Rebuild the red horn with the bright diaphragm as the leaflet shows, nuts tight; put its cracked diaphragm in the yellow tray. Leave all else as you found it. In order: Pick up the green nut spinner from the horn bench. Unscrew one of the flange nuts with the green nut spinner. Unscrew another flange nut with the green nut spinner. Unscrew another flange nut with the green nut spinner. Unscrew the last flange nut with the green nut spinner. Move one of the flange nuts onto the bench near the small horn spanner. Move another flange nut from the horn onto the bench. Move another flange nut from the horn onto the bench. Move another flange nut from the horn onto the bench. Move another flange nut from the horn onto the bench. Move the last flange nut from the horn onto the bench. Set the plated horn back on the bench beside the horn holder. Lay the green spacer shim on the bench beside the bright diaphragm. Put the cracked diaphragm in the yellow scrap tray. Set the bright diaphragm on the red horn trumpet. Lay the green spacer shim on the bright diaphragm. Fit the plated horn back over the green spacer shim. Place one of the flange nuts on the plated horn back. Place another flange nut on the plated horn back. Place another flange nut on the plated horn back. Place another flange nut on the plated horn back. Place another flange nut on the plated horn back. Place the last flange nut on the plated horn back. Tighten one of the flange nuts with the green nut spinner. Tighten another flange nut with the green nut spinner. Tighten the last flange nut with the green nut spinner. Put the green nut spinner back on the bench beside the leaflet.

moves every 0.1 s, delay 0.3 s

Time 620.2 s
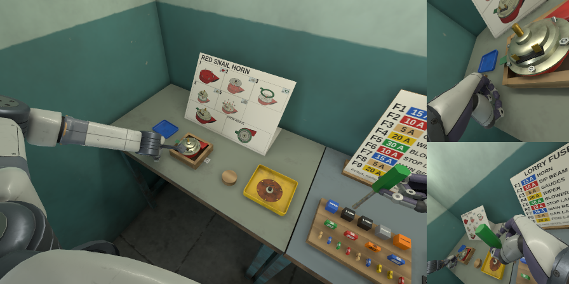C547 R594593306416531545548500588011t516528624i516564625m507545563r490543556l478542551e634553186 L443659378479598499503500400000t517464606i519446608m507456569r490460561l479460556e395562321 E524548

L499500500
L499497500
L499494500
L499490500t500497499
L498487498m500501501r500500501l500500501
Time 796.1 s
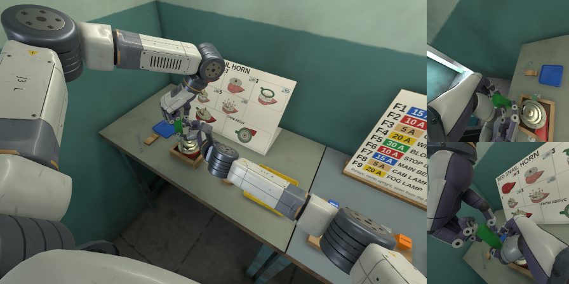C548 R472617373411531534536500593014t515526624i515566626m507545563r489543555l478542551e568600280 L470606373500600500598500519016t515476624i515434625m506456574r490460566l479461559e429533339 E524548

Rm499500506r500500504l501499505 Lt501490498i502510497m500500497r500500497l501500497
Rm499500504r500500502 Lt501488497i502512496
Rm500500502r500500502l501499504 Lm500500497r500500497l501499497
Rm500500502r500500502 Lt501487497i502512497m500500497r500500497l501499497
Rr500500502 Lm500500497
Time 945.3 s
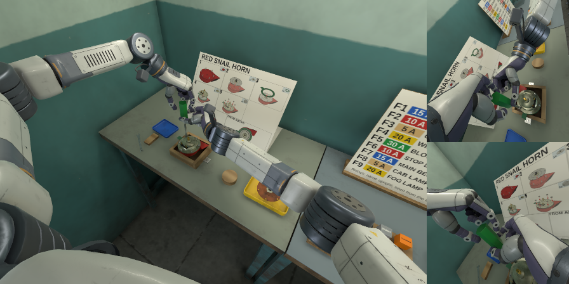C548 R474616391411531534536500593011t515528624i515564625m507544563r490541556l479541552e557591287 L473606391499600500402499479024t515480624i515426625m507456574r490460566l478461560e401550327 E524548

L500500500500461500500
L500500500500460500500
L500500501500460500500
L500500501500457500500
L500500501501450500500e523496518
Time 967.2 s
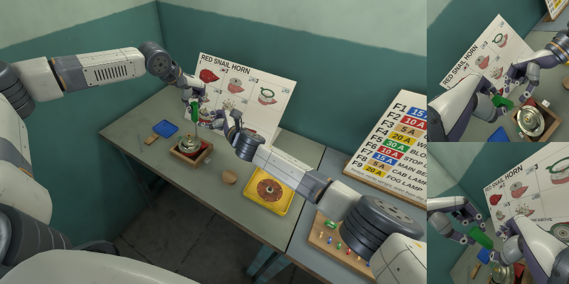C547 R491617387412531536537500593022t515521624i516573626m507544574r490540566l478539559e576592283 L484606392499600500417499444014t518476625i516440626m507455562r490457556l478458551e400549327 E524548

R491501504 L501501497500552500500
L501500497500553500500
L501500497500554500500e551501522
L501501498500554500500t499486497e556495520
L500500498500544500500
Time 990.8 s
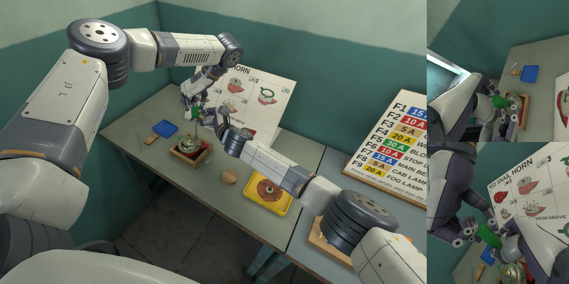C548 R484617390412531536538500593013t516527624i516564626m507545563r490542556l478542551e566592286 L483606391500600500599500517018t515477624i515431626m506457574r491460566l479461560e448539343 E524548

Ri500504500m500500506r500499505l500499504 Lt500497499i501505498r499500499
Rm499500506l500499503 Lt500492498i501509497m500500498r499500497l500499498
Rm499499505r500500502l500500502 Lt501486496i502513495m500500497r500500497l500500497
Rm500499504r500500502 Lm500500497r500500497l501500497
Rm500500502r500500502l501500502 Lt501486497i502513496m500500497r500500497l501500497
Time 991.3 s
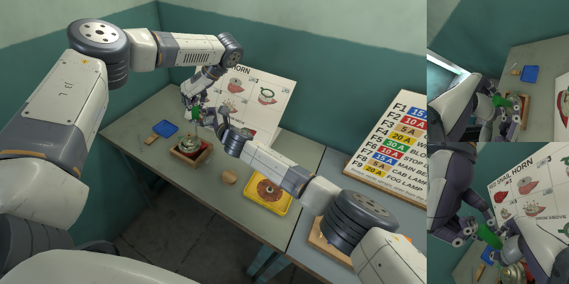C547 R484617390412531536538500593023t515520624i515573625m507544568r490540561l478540555e567592286 L483606391500600500599500517013t515475625i515437626m507457574r490460566l479461560e448539343 E524548

Rr500500502 Lm500500497r500500497
Rm500500501r500500502l500500502 Lm500500497r500500497l500500498
Rr500500502l500500502 Lm500500497r500500497l500500498
L500500500500507500500
L500500501500517500500m500500497r500499497l500499498
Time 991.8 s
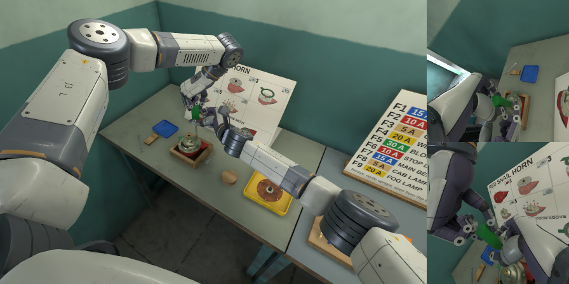C548 R484617390412531536538500593023t515520624i516573625m506544574r490540564l479540557e567592286 L483606391500600500599500517011t515474624i515438625m507456569r490460562l479461555e448539343 E524548

Rl501499501 L500500501500532500500e484488498
L500500502500546500500m500500497
L501500501500554500500m500499498r500499499l500499499
L501500500500556500500e460489491
L501500500500557500500
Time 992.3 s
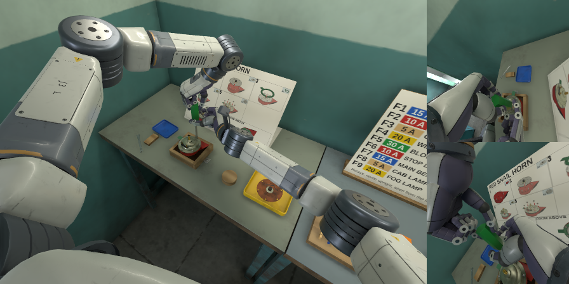C548 R484617390412531536537500593023t515520624i516573625m506543574r490540566l479539559e566592286 L483606391500600500600500493011t515473624i515438626m507456565r490459558l479460552e444537342 E524548

L501500500500556500500m500499499r499499499l500499499
L502500500500556500500e453500483
R500500499 L501500499500556500500
L501500499500554500500
L500500499500551499500e467507483
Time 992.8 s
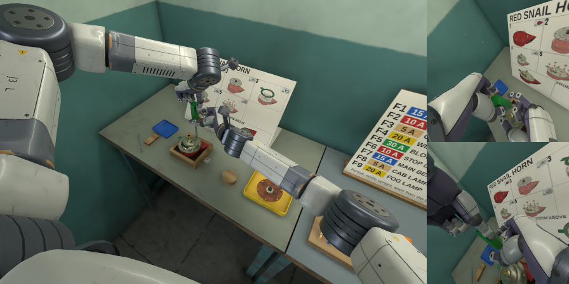C547 R484617390412531536537500593023t515520624i516573625m506543574r490540566l479539560e567592286 L484606391500600500549500413012t515473624i515438626m507455563r490458557l478459551e423533337 E524548

L500501499499546499500
L500501500499540499500
L500500500500536499500
L500500500500535500500
L499500500500535500500e496517500
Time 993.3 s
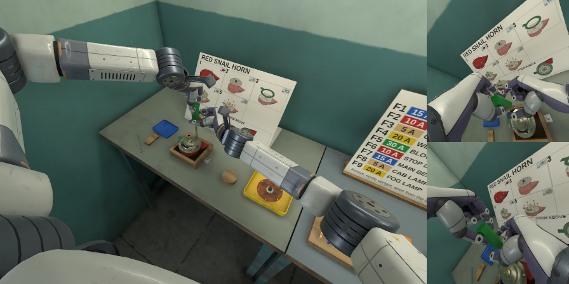C547 R484617390412531536537500593023t515520624i516573625m506543574r490540566l479539560e567592286 L484606390499600500460499409012t515473624i515438626m507455562r490458556l478458551e405535329 E524548

L500500500500536499500e498526502
L500500500500536499500e503530505
Re500500501 L499500499500541500500e511531509
L499500498500548500500
R501500500 L499500499500552500500
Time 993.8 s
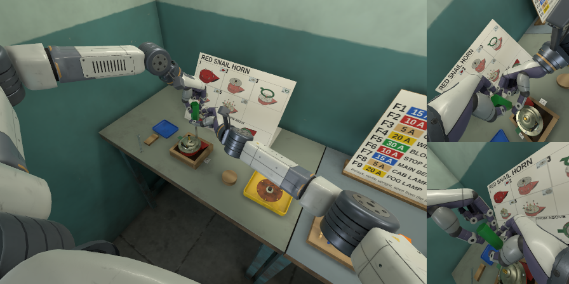C548 R484617390412531536538500593023t515520624i516573625m506543574r490540566l479539560e567592285 L484606390500600500413499450012t515473624i515437626m507455562r490458556l478458551e402542328 E524548

L499500500500555500500
R501500500 L499500500500557500500
L499500499500558500500
L499500499500543500500
L500500500500521501500
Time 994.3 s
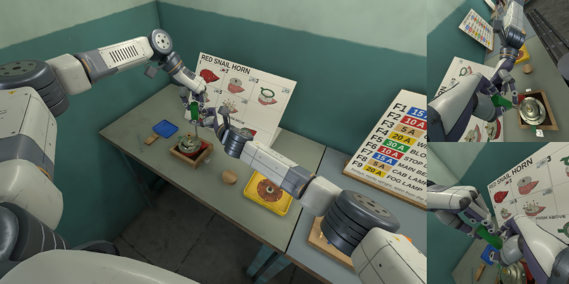C548 R484617390412531536538500593023t515520624i516573625m506543574r490540566l479539560e567592285 L484606389500600500405500531012t515473624i515437626m507455562r490458556l478458551e415553335 E524548

L499500500500506501500
hold
hold
Rt500504500i500495500 Lt501491498i501509498r500499500
Lt500497499i500503499r500499500
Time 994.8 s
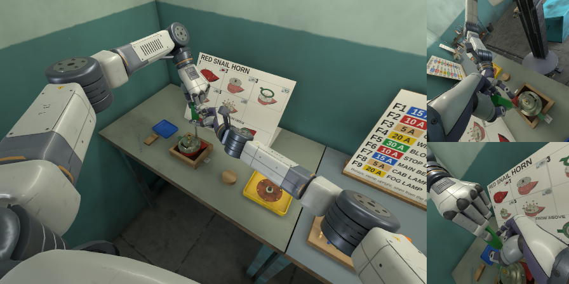C548 R484617390412531536538500593023t515520624i516573625m506543574r490540566l479539560e567592286 L483606389501600500439501579012t515473624i515437626m507455562r490458556l478458551e432554341 E524548

Rt499504500i499495500 Lt500501500i500499500r500501500
Rt499504500i499495500 Lt500504500i500497500r500501500
Ri500495500 Lt500505500i500494500m500500501
Rt500504500i500494500 Lt500509500i500489499m500500502r500501502l500501501
Rt500504500i500498499 Lt500504500i500492499m500502507r500501506l501502505
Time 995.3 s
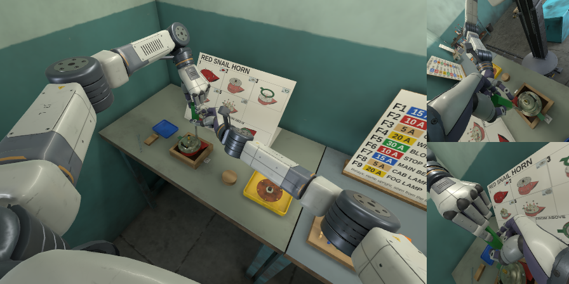C548 R484617390412531536538500593017t515524624i515568626m506543574r490540566l479539560e567592286 L483606389500600500439501579014t515474624i515436626m507455562r490458556l478458551e432554341 E524548

Ri501495498l500500499 Li500496500m500502507r500501505l500502504
Rt501508498i502490497m500500497r500500498l500500498 Lt500499500m499501508l501501506
Rt501512496i502486496r500500497l500500497 Lr500500502
Rm500500497l501500497 Lm500500503r500500502l501500504
Rt501513497m500500497r500500497 Lm500500502r500500502l500500502
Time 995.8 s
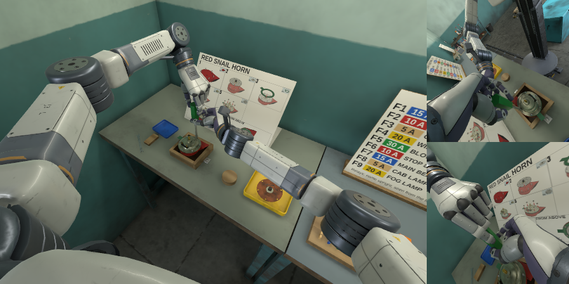C548 R484617390412531536538500593012t515527625i515565625m506544574r490540566l479539560e567592286 L483606389500600500439501579025t515481624i515426625m507456569r490460561l478460555e432554341 E524548

Rm500500497r500500497l501501497 L500500501500498500500r500500502
Rm500500497 L500500501500490500500r500500502e488496496
Rm500500497r500500497l500500498 L500500501501478500500r500500502
Rm500500497l500500498 L499500501501462501500
R498500500m500500497r500501497 L498500501500450500500
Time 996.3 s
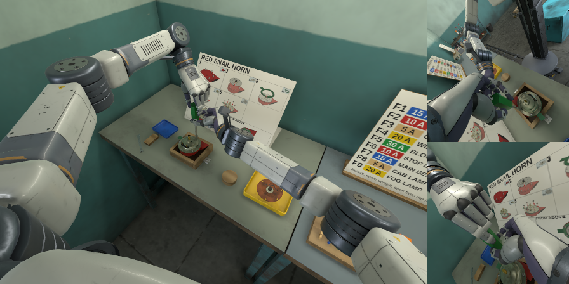C548 R484617390412531536538500593011t515527624i515563625m506544570r490540562l479539556e567592286 L483606389500600500438501578024t515481624i515426626m506457574r490460564l478461559e432554341 E524548

L498499501500444499500e445495476
Rm500500497l500501499 L500499501501444499500
Rm500501498r499501499 L501500501501449499500
L501500501500455499500
Re500500501 L500500501500458499500e482488488
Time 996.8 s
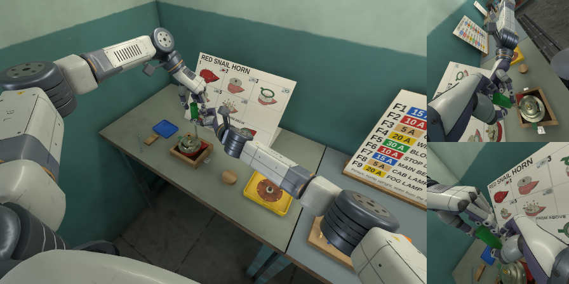C548 R484617390412531536537500593011t515527624i515563625m507544565r491541558l479540553e567592286 L483607390499600500402499522024t515481624i515426626m506457574r490460566l478461559e412553334 E524548

Ri502488497r500501499l500501499 L500499501501459499500
L500500500500460500500
L500500500500460500500
R500500500 L500500501500459500500
L501499502501458500500
